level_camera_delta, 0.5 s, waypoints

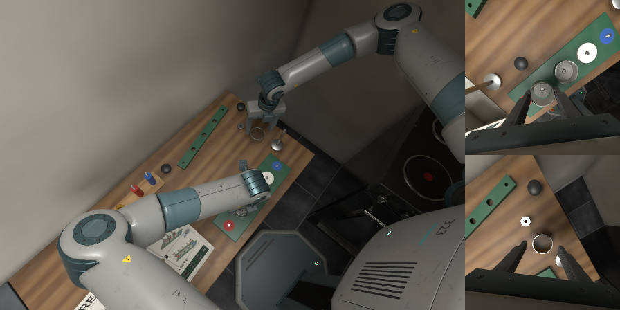R 155 808 484, 0 100 0, 99 0 16, 82. L 84 813 170, 0 100 0, 94 0 33, 60. Base. Camera 876, 5 91 41, 100 -6 0

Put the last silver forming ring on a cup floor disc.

R500543501 L501522499500500500490 B500500500
